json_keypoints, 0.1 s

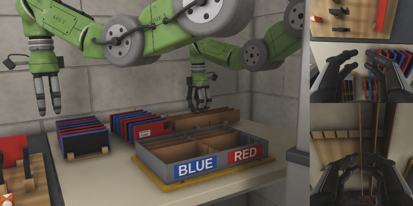R 494 -259 70, 0 0 -100, -98 20 0, 10, tips 19 -13 147, 18 13 146, -18 13 146, -18 -13 147. L 470 332 175, 0 0 -100, 98 -21 0, 16, tips 18 16 147, 18 -16 146, -18 -16 146, -18 16 146. Base. Camera -255 531 317, 78 -59 -20, -61 -79 -4
{"right": {"points": [494.6, -258.9, 190.1, 509.1, -261.6, 70.1, 479.3, -255.5, 70.2], "thumb": [18.5, -13.2, 146.6], "index": [18.4, 13.2, 146.3], "middle": [-18.4, 13.5, 146.3], "ring": [-18.4, -13.5, 146.6]}, "left": {"points": [470.3, 332.0, 295.1, 487.5, 328.1, 175.1, 452.5, 335.7, 175.2], "thumb": [18.5, 16.2, 146.6], "index": [18.4, -15.6, 146.2], "middle": [-18.4, -15.6, 146.3], "ring": [-18.4, 15.6, 146.2]}, "base": [0.0, 0.0, 0.000]}

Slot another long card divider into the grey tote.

{"right": {"points": [494.4, -258.8, 181.5, 509.2, -261.5, 61.5, 479.5, -255.4, 61.5], "index": [18.4, 13.6, 146.4], "middle": [-18.4, 14.0, 146.4], "ring": [-18.4, -13.6, 146.5]}, "left": {"points": [470.3, 332.0, 295.1, 487.7, 328.1, 175.1, 452.2, 335.8, 175.2], "thumb": [18.4, 15.5, 145.9], "index": [18.4, -15.4, 146.6], "middle": [-18.4, -15.4, 146.6], "ring": [-18.4, 15.4, 146.6]}, "base": [0.1, 0.0, 0.000]}
